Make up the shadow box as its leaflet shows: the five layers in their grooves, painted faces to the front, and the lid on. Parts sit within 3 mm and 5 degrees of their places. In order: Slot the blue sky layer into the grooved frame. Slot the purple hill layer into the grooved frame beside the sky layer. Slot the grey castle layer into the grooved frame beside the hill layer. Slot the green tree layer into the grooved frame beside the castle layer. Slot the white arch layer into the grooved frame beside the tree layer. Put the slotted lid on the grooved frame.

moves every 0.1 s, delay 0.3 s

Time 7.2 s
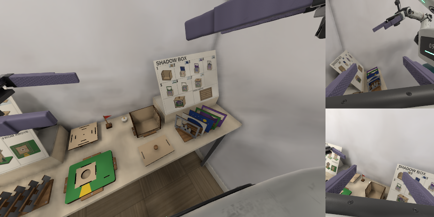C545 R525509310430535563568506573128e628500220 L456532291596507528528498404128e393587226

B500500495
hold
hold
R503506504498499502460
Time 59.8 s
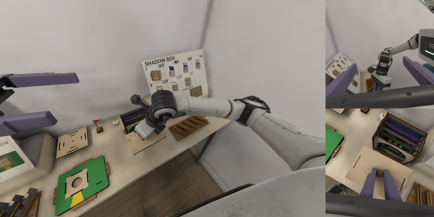C545 R483607317469592525562500578020e576566311 L456532291596507528528498404128e393587226

R477497541501501501500
R478501540
R481503535501501501500
R486507525
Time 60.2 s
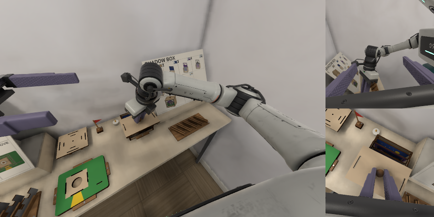C545 R473598334470592524564500577020e565557315 L456532291596507528528497404128e393587226

R492511514
R497512506
R499510501
hold
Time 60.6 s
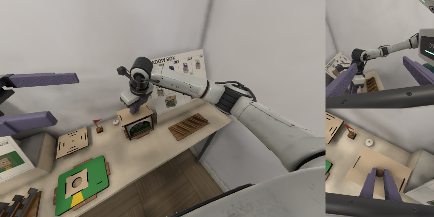C545 R467600345470592525565501576020e560556315 L456532291596507528528497404128e393587226

R501501500
hold
R500500500
hold
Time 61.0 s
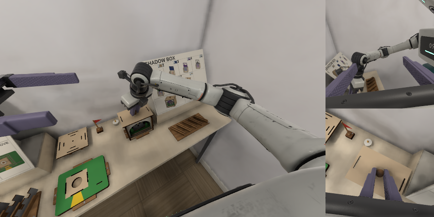C545 R466603345469592526565500576020e559558315 L456532291596507528528498404128e393587226

R500502500500501500500
R501504500
R501505500
R501504500
R500504500
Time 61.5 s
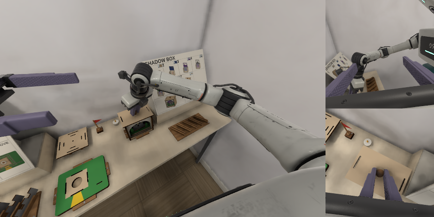C545 R467604346470592526565500576020e559558315 L456532291596507528528497404128e393587226

R500505500
R500507500
hold
R500502501
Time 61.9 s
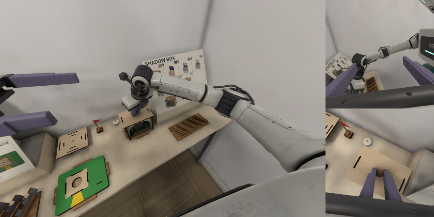C545 R467605346469591526565500576020e560559315 L456532291596507528528498404128e393587226

hold
hold
hold
R500501500500500499521
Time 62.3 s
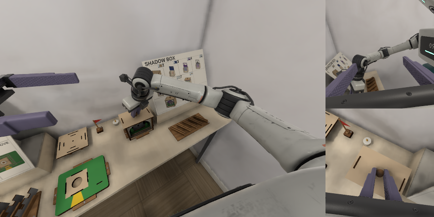C545 R467607346469592526565500576020e560559314 L456532291596507528528498404128e393587226

hold
hold
hold
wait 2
R501496499
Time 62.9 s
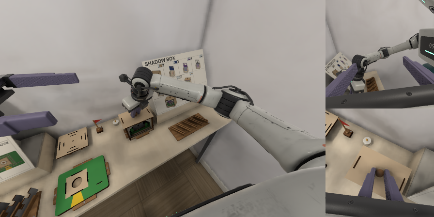C545 R467607346470592526565500576042e559559314 L456532291596507528528498404128e393587226

R504490498
R507481495
R510474490
R517471486
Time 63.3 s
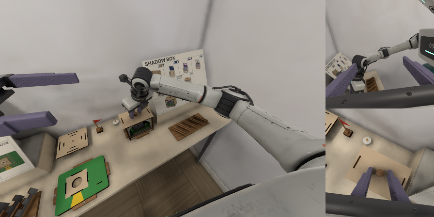C545 R467607345470592526565500576041e559559314 L456532291596507528528497404128e393587226

R523470481
R526474479
R524479480
R520484484
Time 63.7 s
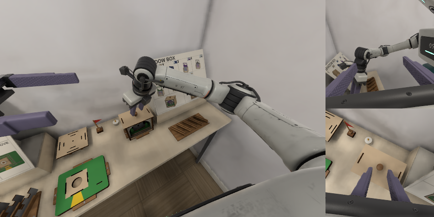C545 R472596341470592526565500576041e564555316 L456532291596507528528498404128e393587226

R514489489
R508494493
hold
hold
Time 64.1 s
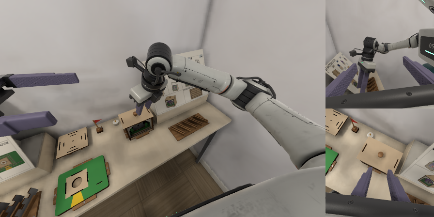C545 R482586333470592526565500576041e572552316 L456532291596507528528498404128e393587226

hold
hold
hold
hold
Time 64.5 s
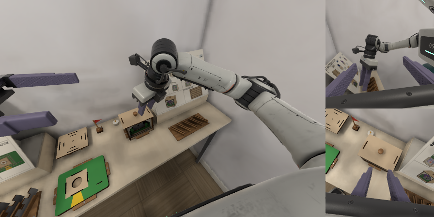C545 R484585332470592526565500576041e574551316 L456532291596507528528497404128e393587226

hold
hold
hold
hold
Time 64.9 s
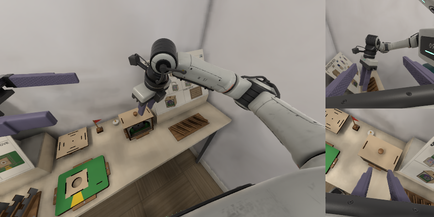C545 R484585331470592526565500576041e574551316 L456532291596507528528498404128e393587226

hold
hold
hold
hold
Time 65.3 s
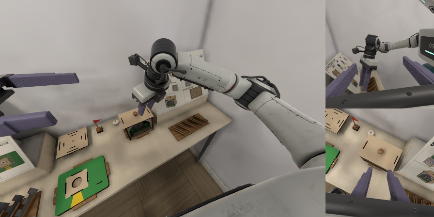C545 R484585331470592526565500576041e574551316 L456532291596507528528498404128e393587226

done
